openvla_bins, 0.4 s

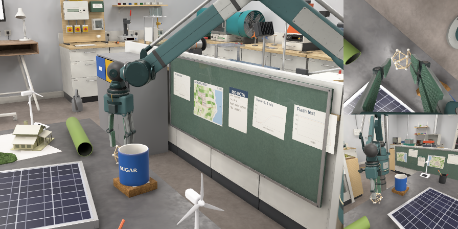R -217 119 1641, 1 96 27, 91 11 -41, 66. Camera 648, -1 -96 -27

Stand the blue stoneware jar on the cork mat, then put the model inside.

128 128 128 128 128 128 73
